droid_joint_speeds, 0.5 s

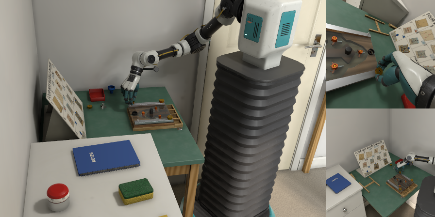R joints -5 42 93 60 -54 -31, 407 -417 64, 0 0 -100, 89 45 0, 18, tips 14 31 124, 24 63 125, 6 64 125, -10 40 61, -21 40 55. Torso joints 452. Base. Camera 1338 1000 978, -55 -68 -49, -80 60 6

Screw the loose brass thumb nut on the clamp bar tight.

[-0.06, -0.48, 0.15, -1.63, -0.17, 1.99, 0.96, -0.001, -0.017, 0.009, 0.001, 0.009, 0.002, 0.001, 0.006, 0.005, 0.000, 0.001, -0.006, -0.002, 0.002, -0.007, 0.000, 0.000, 0.000, 0.000]
